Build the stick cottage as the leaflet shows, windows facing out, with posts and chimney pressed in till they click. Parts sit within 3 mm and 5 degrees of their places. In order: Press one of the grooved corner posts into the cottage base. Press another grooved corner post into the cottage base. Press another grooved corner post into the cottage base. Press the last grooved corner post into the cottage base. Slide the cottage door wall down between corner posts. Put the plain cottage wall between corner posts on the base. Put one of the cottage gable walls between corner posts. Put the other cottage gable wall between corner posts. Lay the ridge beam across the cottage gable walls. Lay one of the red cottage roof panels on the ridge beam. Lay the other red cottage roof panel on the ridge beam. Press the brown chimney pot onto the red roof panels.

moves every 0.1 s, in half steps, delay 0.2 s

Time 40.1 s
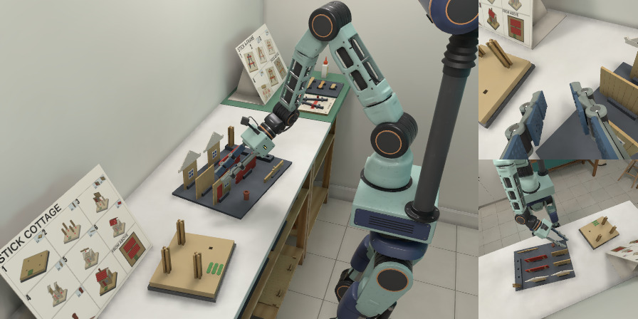C531 R493717587428561467459501591036e567593585

R522502606499534498500
R521502604499534498500
R522502606499534498500
R522504606501534497500
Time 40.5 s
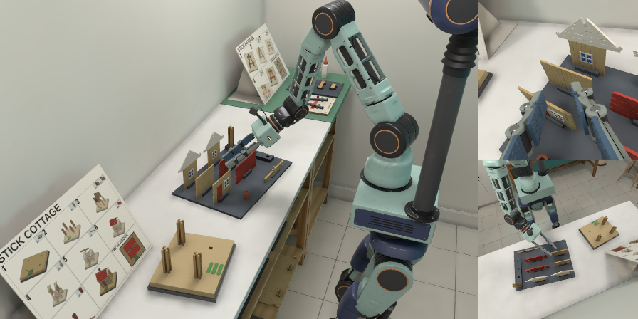C531 R498718609422561485482502598036e570594590

R520504607502534499500
R518504603502534499500
R518504606501536497500
R517506605501534497500
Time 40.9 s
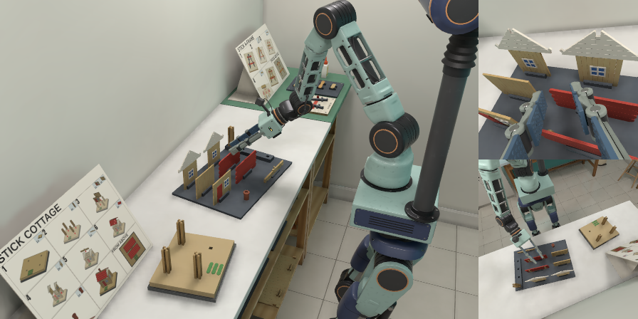C531 R502718635422562507511502599036e571596596

R516506607501534497500
R514508604501534497500
R512508598501532497500
R506510576502526496500
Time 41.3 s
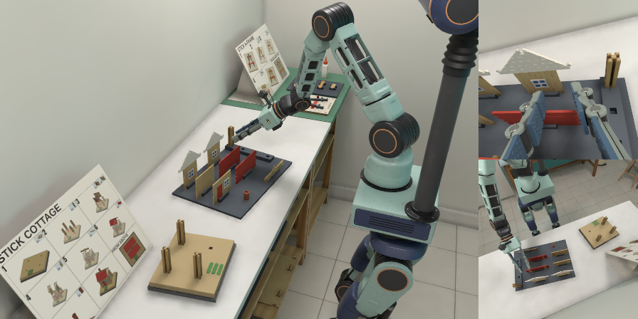C531 R505720655426564523532502595036e570598599

R502510553503518498500
R498506524502510499500
hold
hold
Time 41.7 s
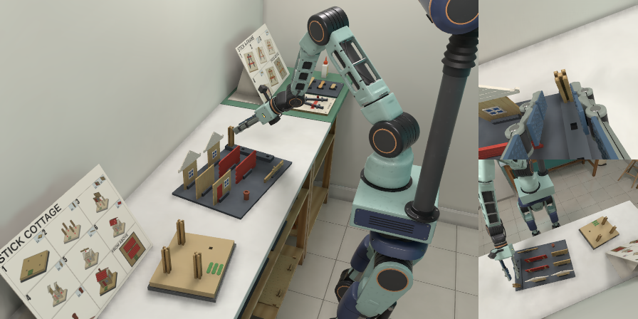C531 R507722673433565537549501587036e568602602

hold
hold
hold
R490510506
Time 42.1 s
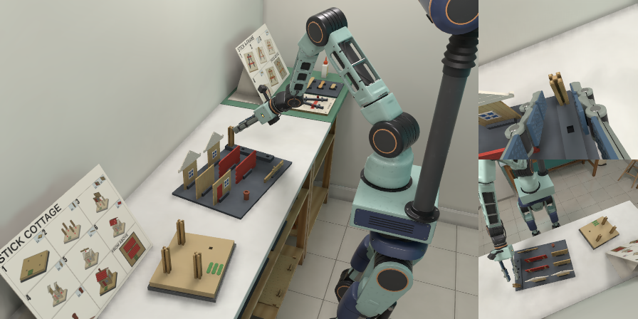C531 R506722674434565539551500586036e567602602

R479520512
R476526515
R478522513
R481518511
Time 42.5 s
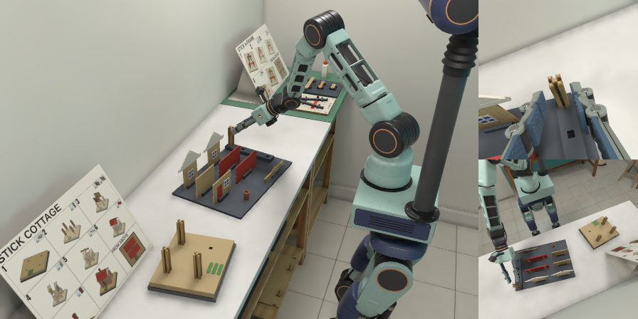C531 R503725676434565538551500586036e565606604

R482516509
R489510505
hold
hold
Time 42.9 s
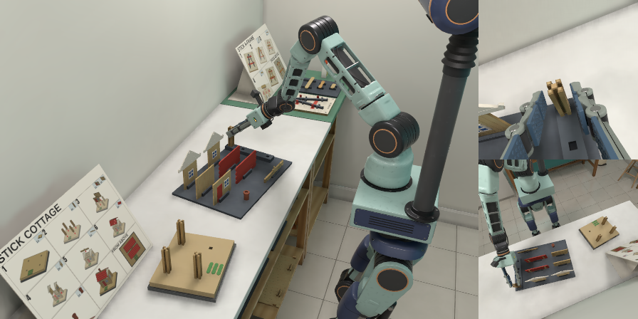C531 R500729677434565538551500586036e562609605

R501500502500500500464
hold
hold
hold
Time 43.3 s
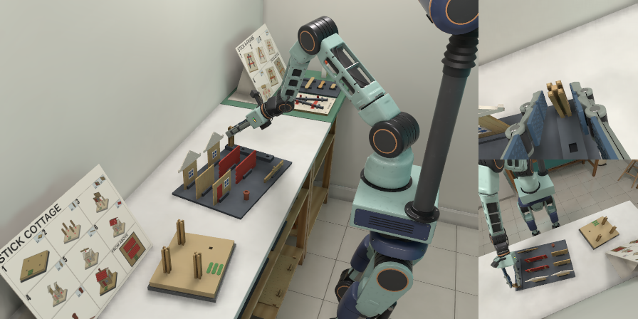C531 R499729678434565539551500586032e562610605

hold
hold
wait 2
R502480499500498500500
R502458496500496500500
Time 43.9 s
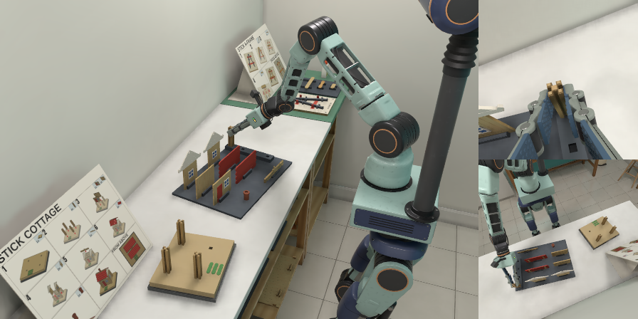C531 R499729678434565539551500586017e562610605

R504440479501486502500
R506432459503476501500
R510432435503468501500
R510434417503464501500
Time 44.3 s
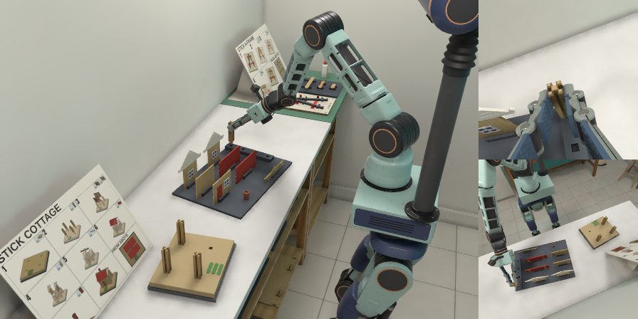C531 R500721676432564536547500589017e567604604

R507444404502462503500
R503452397501462502500
R500462392502462499500
R496470390502462499500
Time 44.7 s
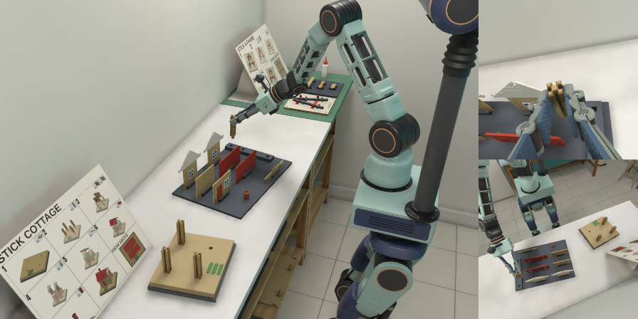C531 R502707659424562520524498597017e577593597

R490478387503460501500
R487484386500460500500
R485494387500460500500
R483500387502462499500
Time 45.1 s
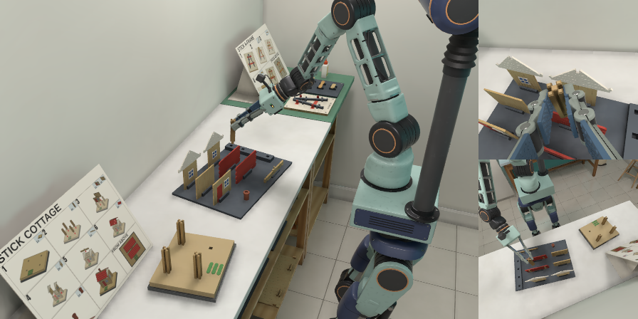C531 R502700636422562500496495600017e582586589

R480506386501462497500
R478510390501462497500
R478516390501462497500
R477518392499462498500
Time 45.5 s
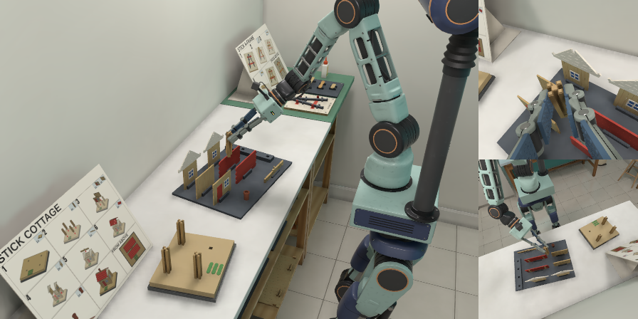C531 R499699611425563479469495595017e583584584

R478520390499462498500
R477524392499462498500
R478526394501462497500
R477526392501462497500e453520489
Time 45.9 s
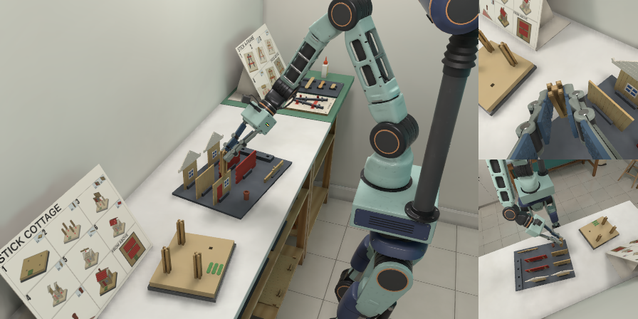C531 R494704584437564457440495580017e575587582

R478528394499464498500e450524486
R478530394499462498500
R478530394499462498500
R481532395498464497500
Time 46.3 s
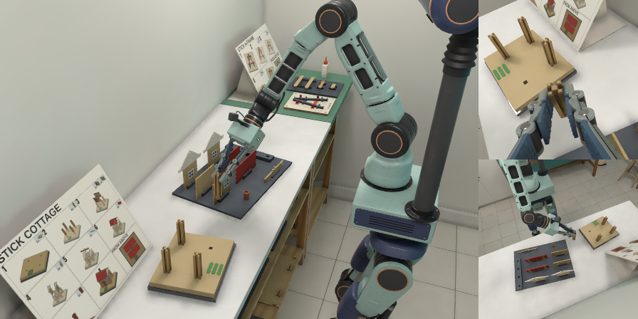C531 R490709564451565443422497563017e568590580

R483534398496464498500
R483532407497466499500
R488528426497474499500
R493522446499480498500
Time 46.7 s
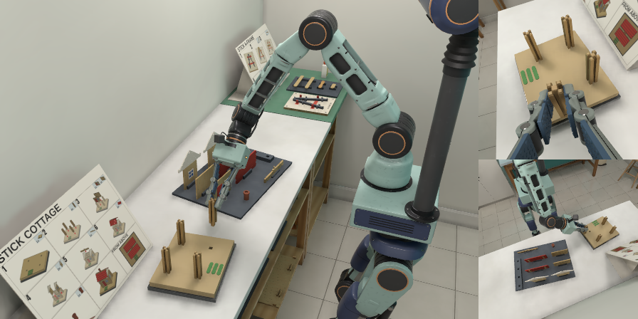C531 R486717539473565429406500535017e553600576

R497512476
R499504494
R501500502498500501500
hold
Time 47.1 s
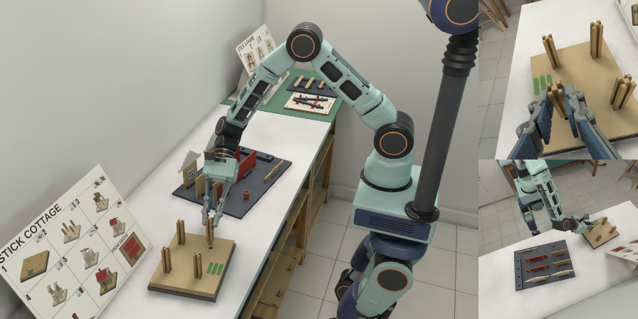C531 R485721529483565426403501524017e548604574

hold
R500508500
R500518500
R498520501
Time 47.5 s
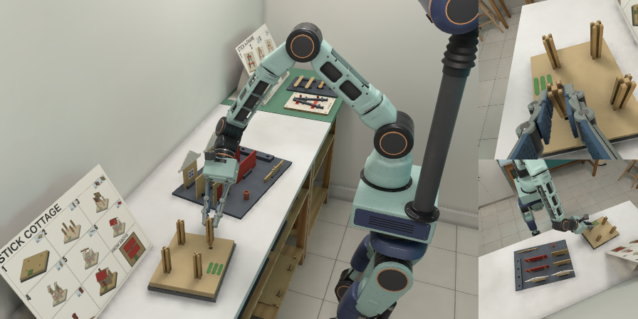C531 R485721529482564425403500524017e548604574

R498516501
R500514500502500499500
R500516500
R500518500
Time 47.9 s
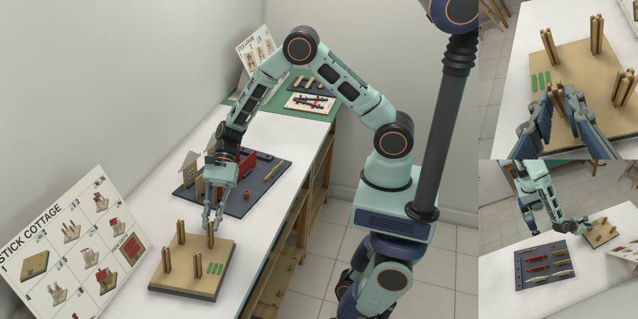C531 R485725529483564425403501523017e546607575

R500518500
R500520500
R500526500
R500526500
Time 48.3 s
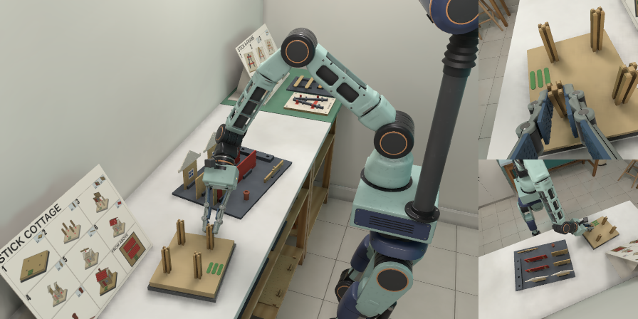C531 R485727529483564425403501523017e545609575

hold
hold
R500508500
R500502500
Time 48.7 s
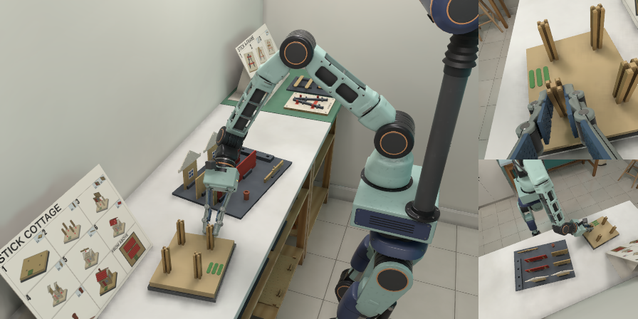C531 R485729529482564425403501524017e544610576

R500498500
R500494500
hold
hold
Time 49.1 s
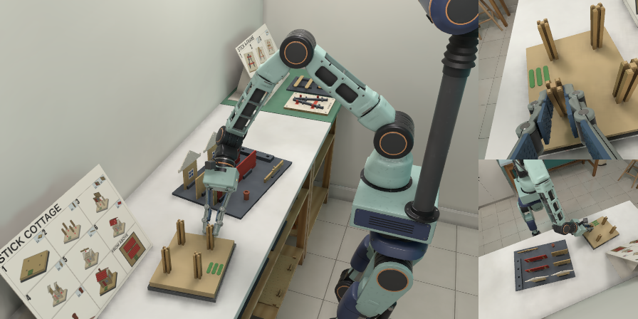C531 R485729529483565426403501524017e545609576

R500494500500500500512
hold
hold
hold
